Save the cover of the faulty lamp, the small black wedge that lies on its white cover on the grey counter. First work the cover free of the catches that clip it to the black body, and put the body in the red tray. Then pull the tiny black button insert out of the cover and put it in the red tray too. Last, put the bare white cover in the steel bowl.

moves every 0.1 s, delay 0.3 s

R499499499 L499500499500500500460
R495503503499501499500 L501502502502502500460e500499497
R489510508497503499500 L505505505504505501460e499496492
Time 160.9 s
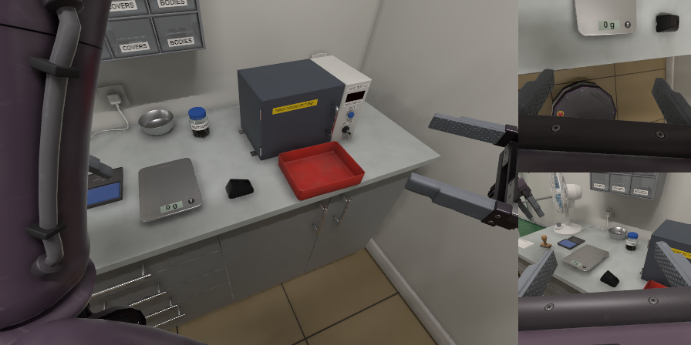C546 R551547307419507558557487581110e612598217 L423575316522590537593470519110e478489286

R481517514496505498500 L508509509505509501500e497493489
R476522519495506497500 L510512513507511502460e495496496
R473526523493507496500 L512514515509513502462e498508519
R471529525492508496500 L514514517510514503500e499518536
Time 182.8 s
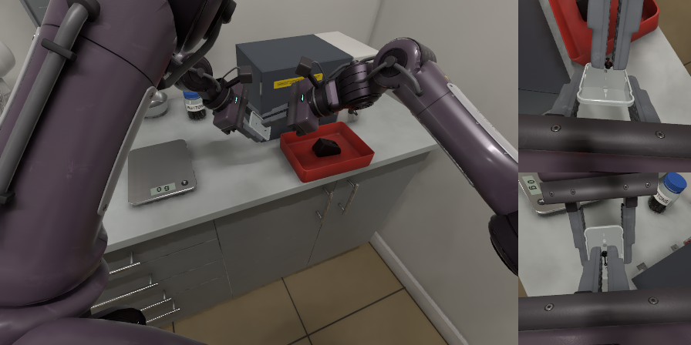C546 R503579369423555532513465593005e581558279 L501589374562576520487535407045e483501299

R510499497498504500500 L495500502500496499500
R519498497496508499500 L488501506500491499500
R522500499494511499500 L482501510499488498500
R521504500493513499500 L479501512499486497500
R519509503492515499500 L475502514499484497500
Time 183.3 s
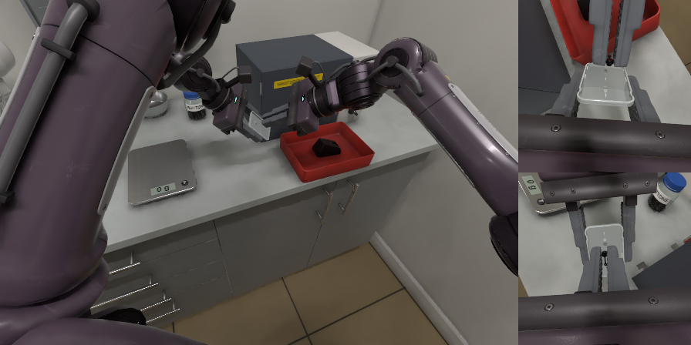C546 R506579369424556534517467593005e584559277 L499589375562575522491535407045e483501299

R517512506492515498500 L474502515499483496500
R516513506492516498500 L473503515499483496500
R516513505492516499500 L472503515499483497500
R516513505492516499500 L472502515499482497500e498506507
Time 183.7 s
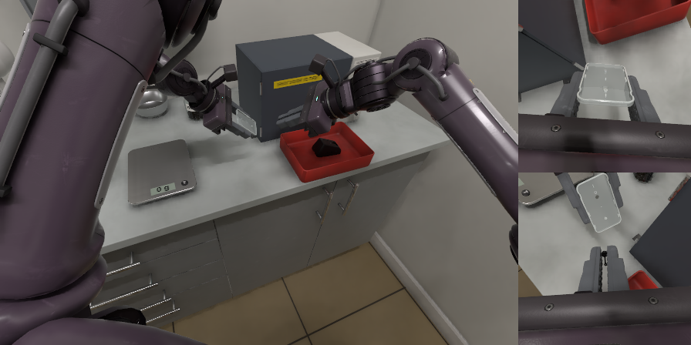C546 R514582371433562542536477591005e587560276 L489590381559573535514533407045e479501302

R516513505491516498500 L473502515499482496500e501508507
R516513505491516498500 L474502515499482496500
R516513505492516498500 L473502515499482497500
R516514505492516498500 L472502515499483497500e501509508
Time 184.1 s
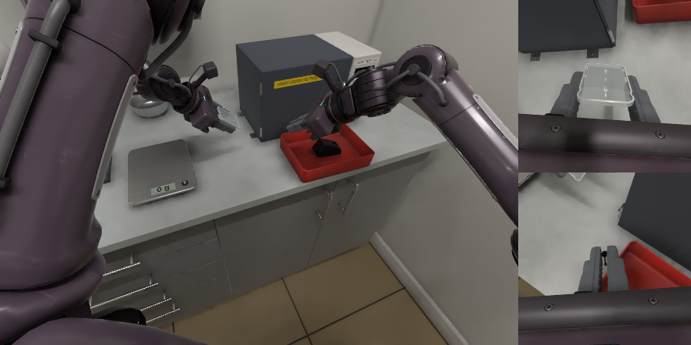C546 R521588374446569548557487581005e587561276 L477592388552571548540530413045e477502304

R515517504492516499500 L472502514499483496500e503512509
R512528504493513499500 L473502514499483496500e500508508
R508538504495509499500 L472503514499482497500e496504506
R503536503 L471502515499482497500
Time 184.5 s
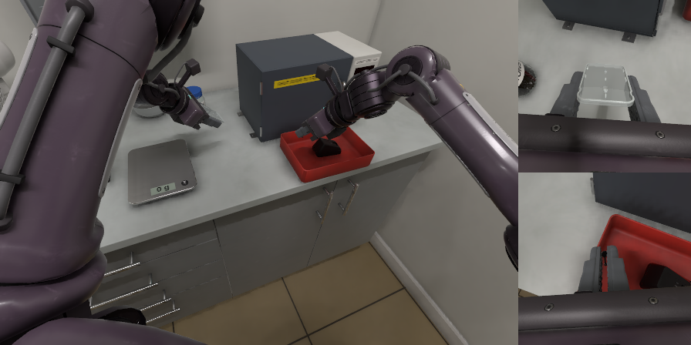C546 R528594377460577550575495566005e585560277 L465593396541569559564525427045e477505307

R500529501500502500500 L472502514499482497500
R499520500 L472502513499483497500
R500512499500500500510 L472503513499483496500
R500505498 L472502513499482496500
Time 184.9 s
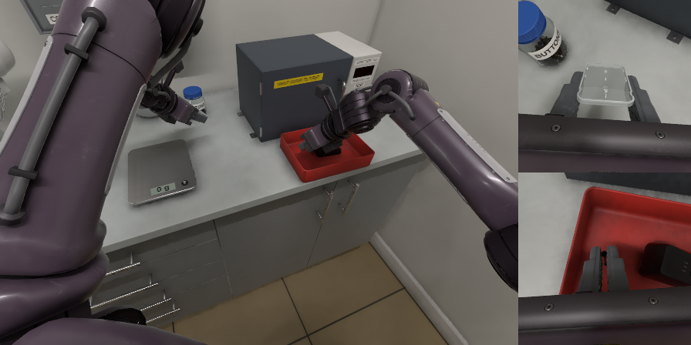C546 R531610379467580549582498557005e583566277 L452595403528568568582519447045e474506309

L472502513499482497500
L472502513499482497500
L472503512499482497500e498513510
L471502512499483497500e498515511
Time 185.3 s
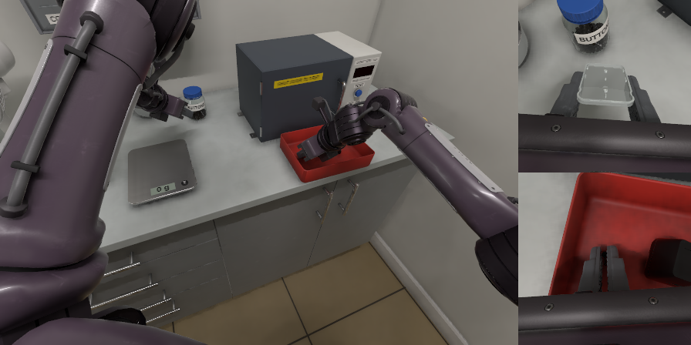C546 R530615379467580549582498557005e583567277 L439596409513569572595513470045e472508312

L472502513499483497500e493512510
L471502512499482497500
L471503512499482496500
L471502516499483496500
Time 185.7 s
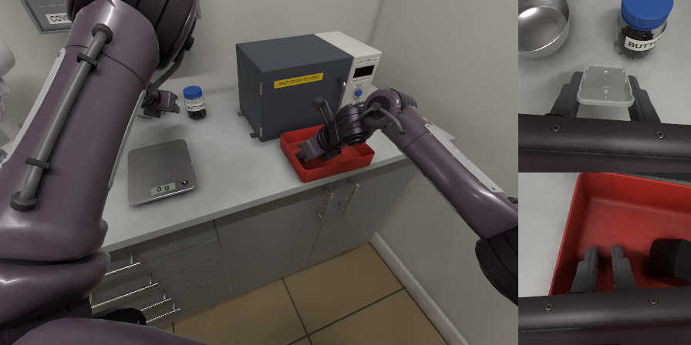C546 R531615379467580550582498557015e583567277 L426598416497570572600507497045e469512315

L470502522499484497500
L472501530499488498500
L476500537500493499500e469536520
L482499536500497500500e469540517
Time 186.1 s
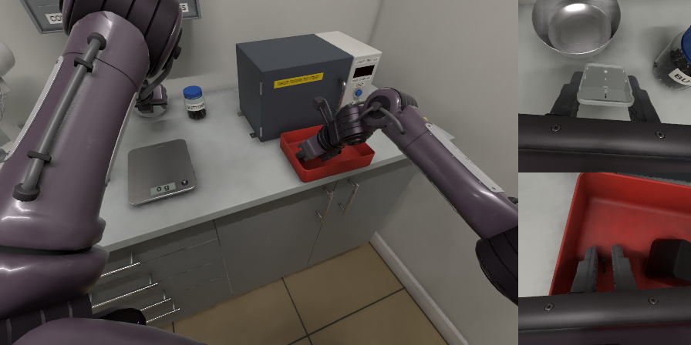C546 R531614379467580550582498557015e583567277 L413599423483572567597501523045e462518320

L488499529501499500500e469539514
L492498520501500500500e472533508
L495497513e475526504
L499497505e483519503
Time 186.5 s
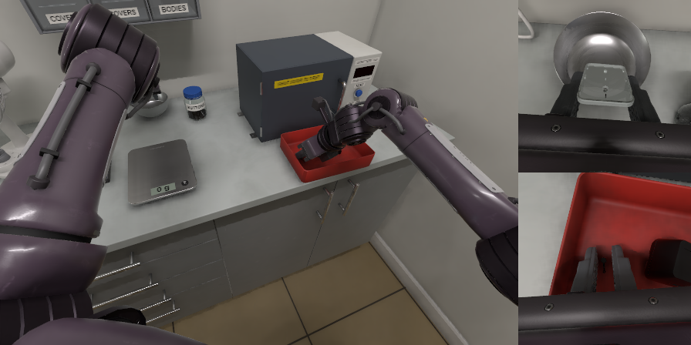C546 R531615379467580550582498557015e583567276 L403601439477573564594500533045e449532327

hold
hold
hold
hold
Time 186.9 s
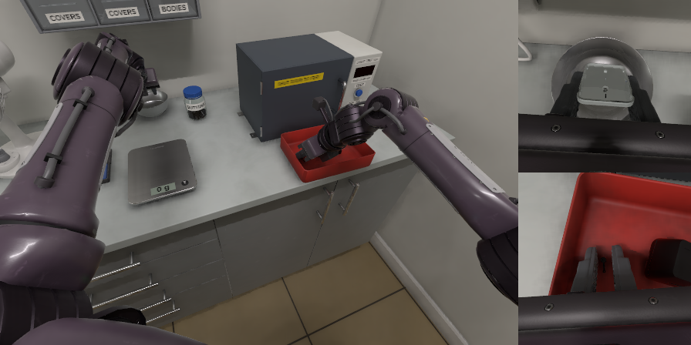C546 R531615379467580550582498557015e583567276 L400600445477573565594500533045e444538328

hold
hold
L501498496
hold
hold
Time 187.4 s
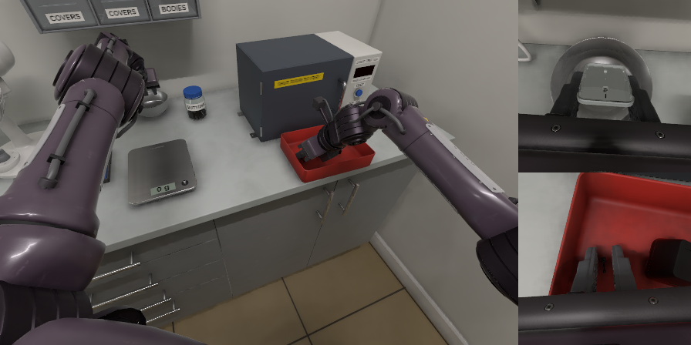C546 R531615379467580550582498557015e583567276 L401600445477573565594500533045e444538328

L501499497
hold
R501494498 L500503498
R502483496 L500509499
R502472495 L499516501499500500500
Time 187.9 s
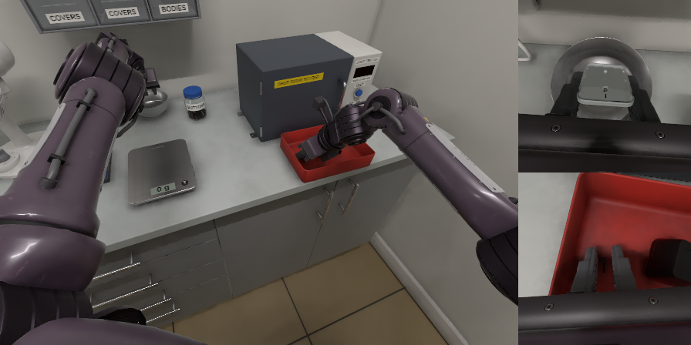C546 R531615379467580550582498557015e583567276 L401600445477573565594500533045e444538328

R502464494 L499522502
R504459492500500500540 L498522501
R507457489500500500540 L499517499500500499500
R508460487500500500540 L501511497
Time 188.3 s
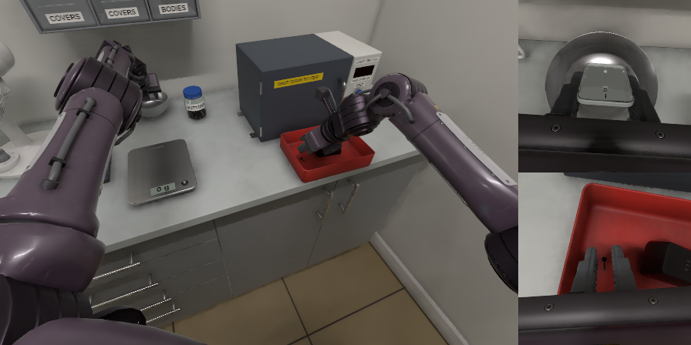C546 R531604378467580550582498557015e584562277 L400608446477574564594501533045e439546328

R508466487500500500540e507479498 L501506496
R506474489500500500529e504481499 L502503495
R505482492e502485499
R503489495
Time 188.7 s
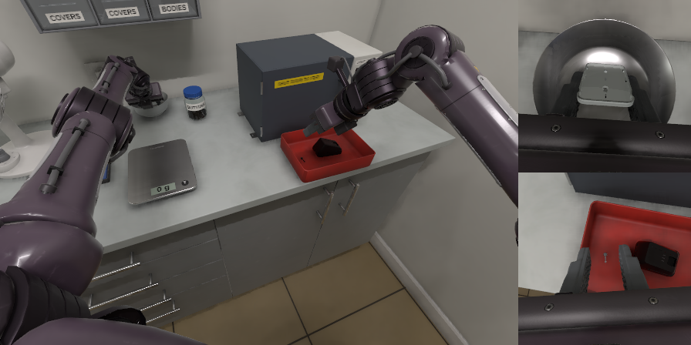C546 R534587374467580550582498557045e588554276 L399614448478574563594500533045e433555327

R502495497
hold
hold
hold
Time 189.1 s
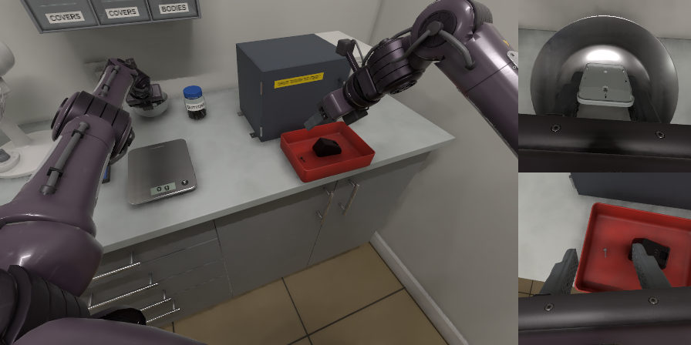C546 R536581372467580550582498557060e590549275 L399615448478574564594500533045e433555327

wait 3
L502498495500500500510
L502498495500500500507
L501498495
hold
hold
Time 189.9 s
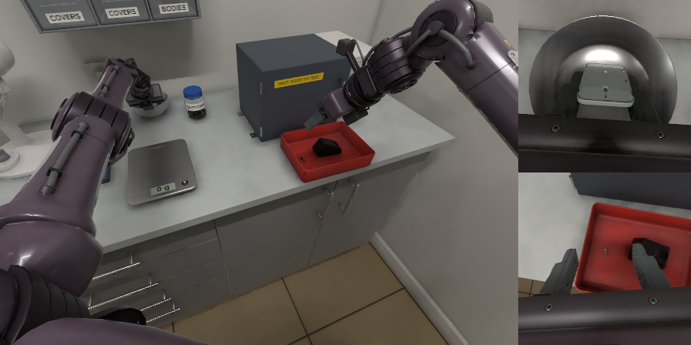C546 R536581372467580550582498557060e590550275 L399615448478574563594500533045e433555327

hold
L501496495
L502488494e500497500
L503479492501500501500e509487502
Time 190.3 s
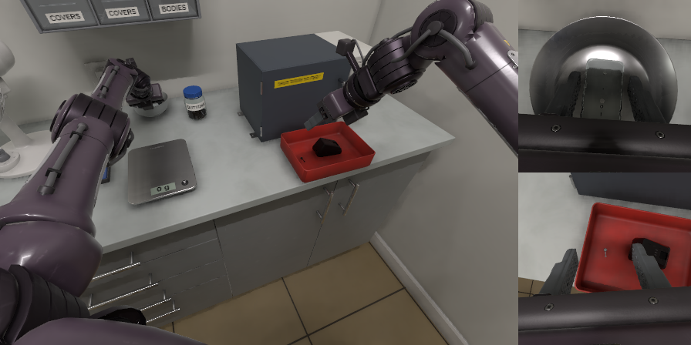C546 R536581372467580550582498557060e590550275 L399614448478574563594500533052e432555327

L504472491e518478504
L504470491501500500500
L503475491
L502484492
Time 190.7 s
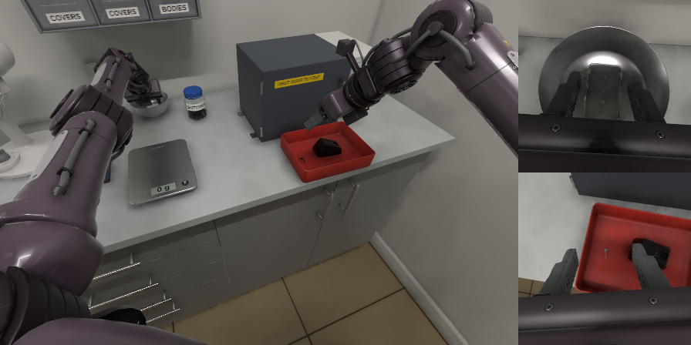C546 R536582372467580550582498557060e590550275 L400607447477573564594500533052e437549328

L501492494
hold
hold
hold
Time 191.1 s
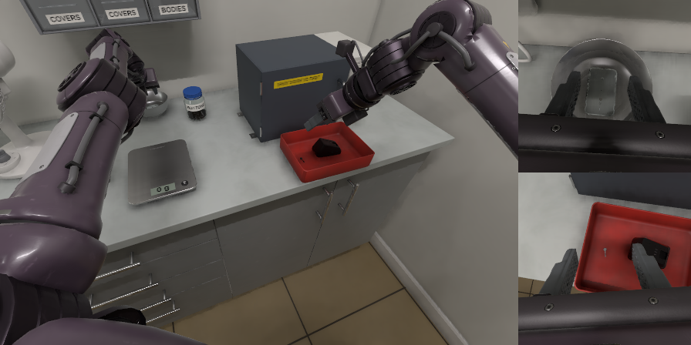C546 R536582372467580550582498557060e589550275 L400600445478573565594500533052e443542329

L505499488500500501504
L508499479500500500517
L512497473
L513497468
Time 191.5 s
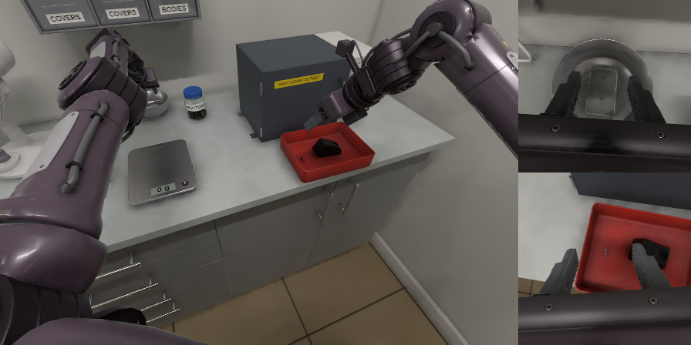C546 R536582372468580550582498557060e590550275 L401600443477573564594500533052e447541328

L513497465500500501500
L512496464
L511496468500500500500
L510496474
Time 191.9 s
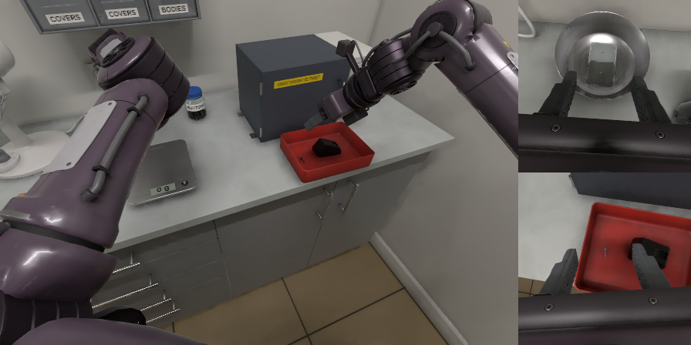C546 R536582372467580550582498557060e589550275 L406599431477573565594500533069e466534326

L507497481
L505498487
L503499492
hold
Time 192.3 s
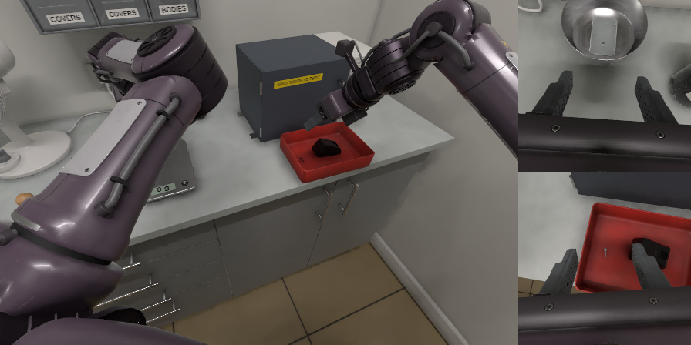C546 R536582372467580550582498557060e589550275 L410598419477572565594500533069e477530322

L500498499
hold
hold
hold
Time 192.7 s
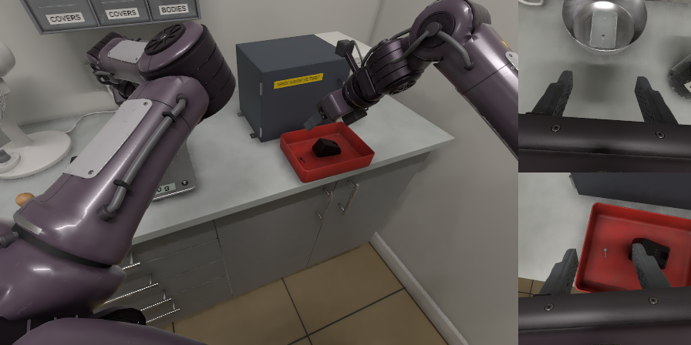C546 R536582372467580550582498557060e589550275 L410598418477573565594500533069e478530321

hold
hold
hold
hold
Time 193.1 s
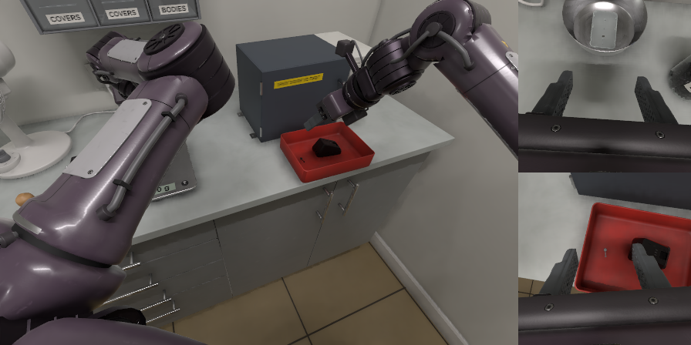C546 R536582372467580550582498557060e589550275 L410598418477573565594500533069e478530321

hold
hold
hold
hold
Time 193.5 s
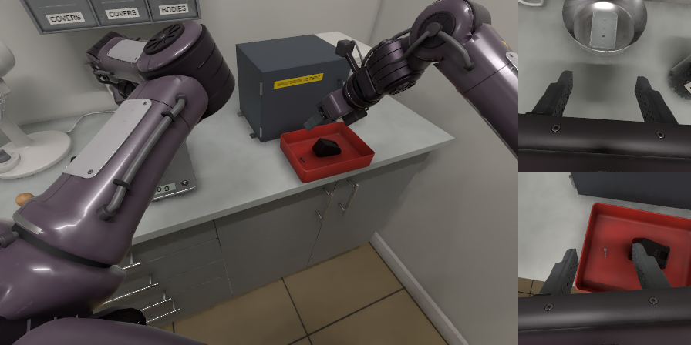C546 R536582372467580550582498557060e589550275 L410598418477573565594500533069e478530321

done
